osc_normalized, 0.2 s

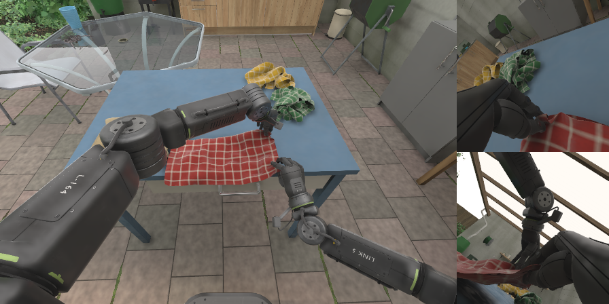R 492 -144 856, 89 26 -39, 37 11 92, 0, tips 11 34 105, 20 41 105, 1 42 107, -10 39 102, -23 40 92. L 624 -133 865, 1 -1 -100, -81 59 -1, 0, tips 14 -32 106, 20 -44 106, 3 -42 106, -11 -38 102, -23 -40 92. Base. Head 0 50. Camera 131 -2 1344, 64 0 -77, 0 -100 0

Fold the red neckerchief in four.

[-0.008, 0.084, 0.120, -0.032, 0.109, 0.105, 1.00, 0.000, 0.000, 0.000, 0.000, 0.000, 0.000, 0.000, 0.000, 0.000, 0.000, 0.000, 0.000, 0.000, 0.000, 0.000, -0.005, 0.090, 0.117, -0.010, -0.013, -0.002, 1.00, 0.000, 0.000, 0.000, 0.000, 0.000, 0.000, 0.000, 0.000, 0.000, 0.000, 0.000, 0.000, 0.000, 0.000, 0.000, 0.000, 0.000, 0.000, 0.000, 0.000]
